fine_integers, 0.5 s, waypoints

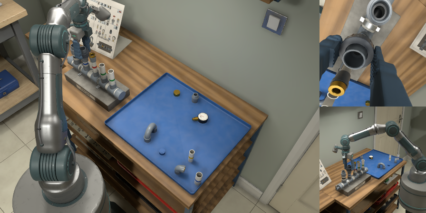R 528 411 203, 0 0 -100, 97 24 0, 54. Base. Camera -138 -607 1209, 48 40 -78, 65 -76 1
52791,41127,20298,19377,24716,28,5429,0,0,0

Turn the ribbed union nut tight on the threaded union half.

52687,39615,20265,25208,18757,37,5410,2,2,2
